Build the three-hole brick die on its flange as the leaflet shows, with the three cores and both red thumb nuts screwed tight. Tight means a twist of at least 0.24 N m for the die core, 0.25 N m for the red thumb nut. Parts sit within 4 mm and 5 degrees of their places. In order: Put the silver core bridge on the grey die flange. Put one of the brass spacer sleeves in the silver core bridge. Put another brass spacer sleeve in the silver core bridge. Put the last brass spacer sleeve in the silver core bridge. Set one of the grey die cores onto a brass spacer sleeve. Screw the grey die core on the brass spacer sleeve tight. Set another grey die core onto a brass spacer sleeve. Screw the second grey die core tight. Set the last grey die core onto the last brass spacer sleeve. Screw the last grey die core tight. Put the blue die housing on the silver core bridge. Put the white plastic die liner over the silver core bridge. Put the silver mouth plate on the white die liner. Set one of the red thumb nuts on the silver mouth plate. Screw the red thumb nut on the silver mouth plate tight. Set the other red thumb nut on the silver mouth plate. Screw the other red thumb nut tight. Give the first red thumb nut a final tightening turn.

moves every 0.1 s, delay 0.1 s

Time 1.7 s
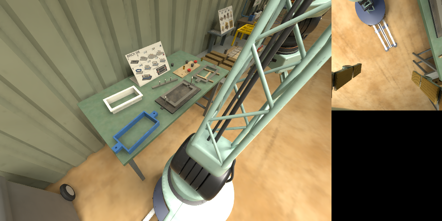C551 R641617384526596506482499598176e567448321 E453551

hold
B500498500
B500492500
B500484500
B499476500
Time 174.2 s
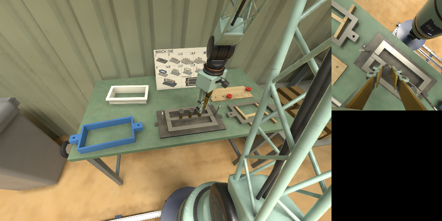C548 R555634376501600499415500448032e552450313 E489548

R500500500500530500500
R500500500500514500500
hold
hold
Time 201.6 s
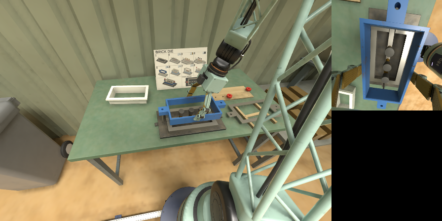C548 R539634373468595496515501401159e559452317 E489548

R501514499
R501514500
R501513500
R501510500
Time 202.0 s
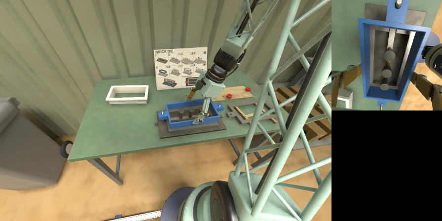C548 R539642373468595495515500401159e560455325 E489548

R501506500
R501501500
hold
hold
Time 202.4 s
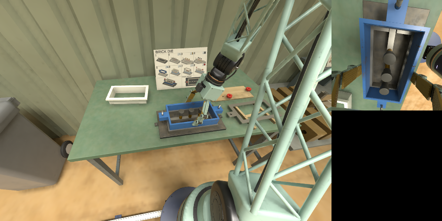C548 R539644373468595495515500401159e560457328 E489548

hold
R499502499500501500516
hold
hold
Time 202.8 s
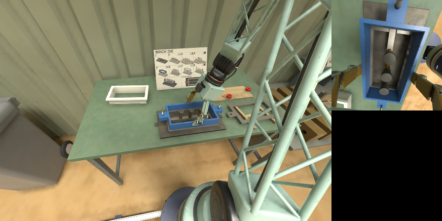C548 R539644373468595496515501401163e560457328 E489548

R500499499500500499500
R500487500
R497475501
R486469507500501500500
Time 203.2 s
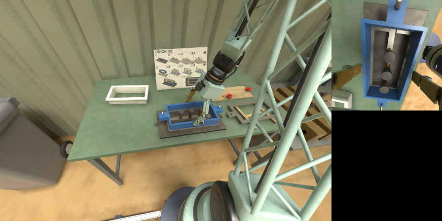C548 R539639373469595496515501401175e559454322 E489548

R472471515500502501500
R459483521
R452494525499501501500
R449501527499502501500
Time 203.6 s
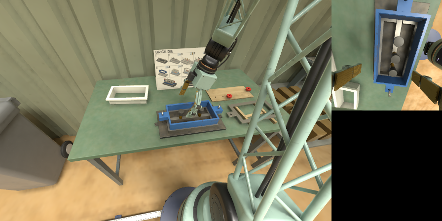C548 R523631381469595496513500401175e550452319 E489548

R449501526
R448501525502502503500
R448502526502502503500
R448502525
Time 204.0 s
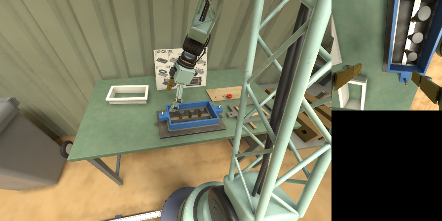C548 R502632392470595496510499401175e538456326 E489548

R447502526501502503500
R447501525
R448501524502502503500
R448502524
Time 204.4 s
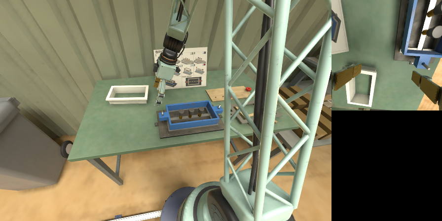C548 R480632402470595497508499400175e527461332 E489548

R448502525501502503500
R448502527501502503500
R448502527
R448502527502502502500
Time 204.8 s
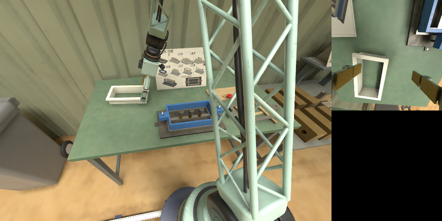C548 R458633413469595497506499400175e515468339 E489548

R449502528
R451504528501502503500
R456507526501502503500
R466513520
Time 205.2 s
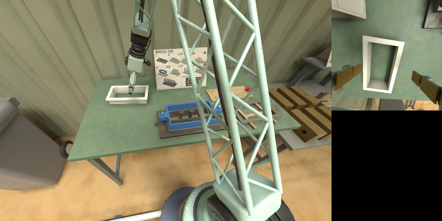C548 R438634424469595497504498400175e504476347 E489548

R478516512
R490512506
R496504502
R500500500502501502500
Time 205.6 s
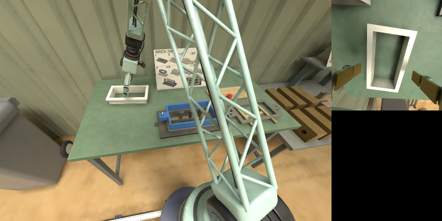C548 R432639428468595498504499400175e500481350 E489548

hold
hold
R497510501
R494518502500501501500
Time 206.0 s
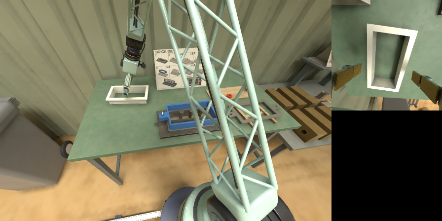C548 R432640428467594499503500400176e500481351 E489548

R494519502
R496512501
R497506500
R498505500
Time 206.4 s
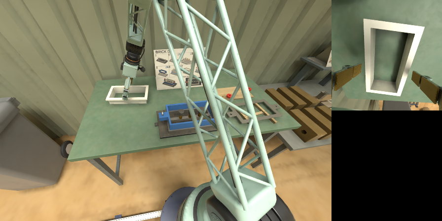C548 R430646428466594499502500400175e498484353 E489548

R500502499
hold
hold
R500500500500500500472
hold
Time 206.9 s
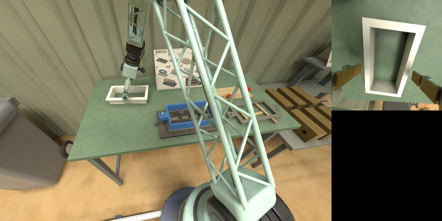C548 R430647428466594500502500400175e498484353 E489548

hold
hold
hold
hold
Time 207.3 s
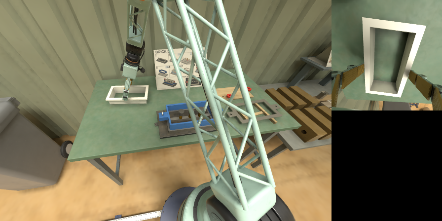C548 R430647428466594500502500400159e498484353 E489548

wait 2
R500486500
R502472500
R507457497500499500500
R513453494500498500500
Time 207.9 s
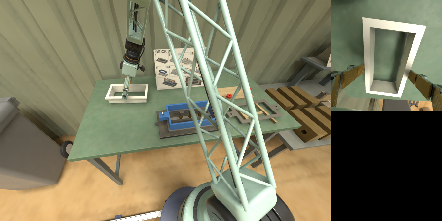C548 R431639428466594500502500400159e501479349 E489548

R524455487499498500500
R534463483499498500500
R542475479499498500500
R547484476499498500500
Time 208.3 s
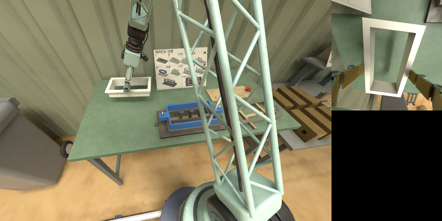C548 R442623422465594499505501400159e512468338 E489548

R549490475499498499500
R550492475
R550493475498498498500
R550493475
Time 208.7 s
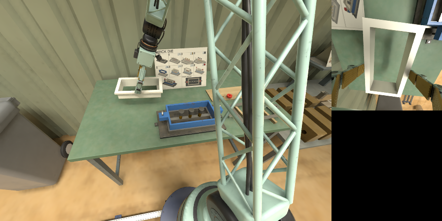C548 R462619411464593499507502400159e524459329 E489548

R550493475498498498500
R550493474
R550493474499498498500
R550493474
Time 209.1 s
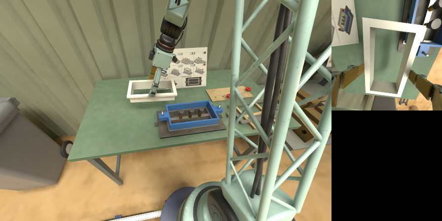C548 R484616401464593498509501400159e535453319 E489548

R550493475498498498500
R550494475
R550494475498498498500
R550494475
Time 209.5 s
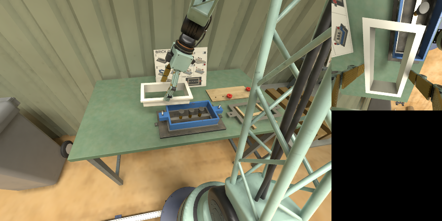C548 R505613390464593497512501401159e545449310 E489548

R549494475499499497500
R548495475499498497500
R544499477
R540505480498499498500
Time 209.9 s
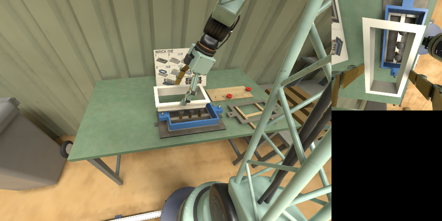C548 R525611379465593497514502401159e553445301 E489548

R531513485498499498500
R523519489
R514521493
R507519496499499498500
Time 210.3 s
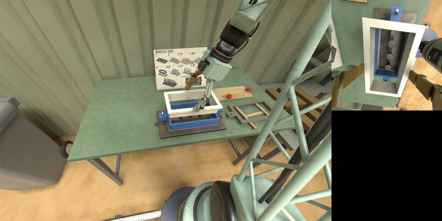C548 R537618373465593496515501401159e558447305 E489548

R502511499
hold
hold
hold
